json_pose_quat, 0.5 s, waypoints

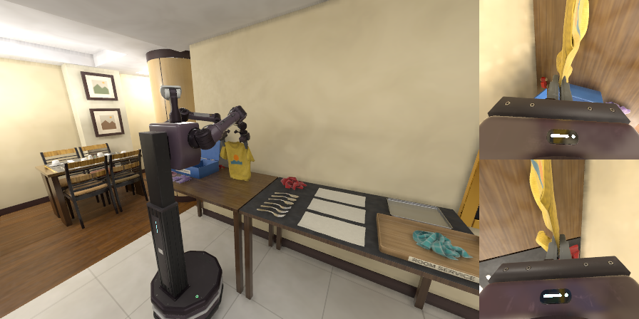R 684 -120 333, 32 0 -95, 95 1 32, 3. L 682 132 333, 32 0 -95, -95 -1 -32, 2. Base. Camera -664 -966 656, 80 55 -26, 56 -83 -3
{"right": {"position": [0.684, -0.120, 0.333], "rotation": [0.114, 0.695, 0.701, 0.115], "gripper": 0.003}, "left": {"position": [0.682, 0.132, 0.333], "rotation": [0.114, -0.702, 0.695, -0.112], "gripper": 0.002}, "base": [0.000, 0.000, 0.000]}

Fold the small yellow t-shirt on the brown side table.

{"right": {"position": [0.608, -0.121, 0.259], "rotation": [0.072, 0.701, 0.705, 0.077], "gripper": 0.000}, "left": {"position": [0.606, 0.131, 0.259], "rotation": [0.073, -0.707, 0.700, -0.073], "gripper": 0.000}}
